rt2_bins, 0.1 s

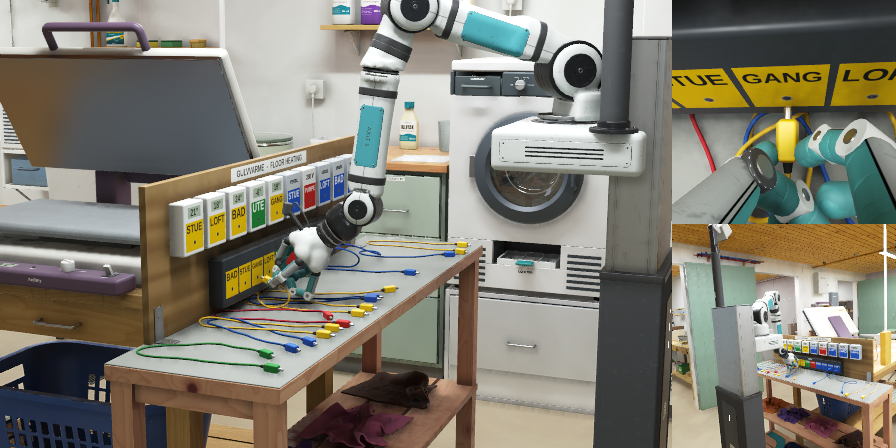R 614 250 50, 77 10 -64, -50 -53 -69, 39, tips 0 28 100, 10 11 139, 16 22 108, -16 22 108, -12 -1 143. Base. Camera -345 2206 562, 38 -91 -18, -92 -38 0

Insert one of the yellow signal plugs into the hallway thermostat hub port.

0 130 128 128 128 128 127 193 128 128 128 128 128 128 128 128 128 128 128 128 128 128 128 128 128 128
